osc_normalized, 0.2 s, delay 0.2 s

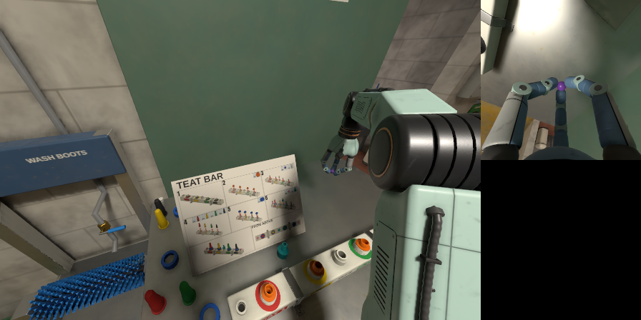R 404 -336 188, 0 0 -100, 100 6 0, 13, tips 0 -14 146, 13 8 146, -12 7 146. Base. Camera 71 179 574, 77 -29 -56, -36 -93 0

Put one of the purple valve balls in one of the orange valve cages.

[-0.278, -0.098, -0.054, -0.001, -0.002, 0.013, 1.00, 0.000, 0.000, 0.000, 0.000, 0.000, 0.000, 0.000, 0.000, 0.000, 0.000, 0.000, 0.000]
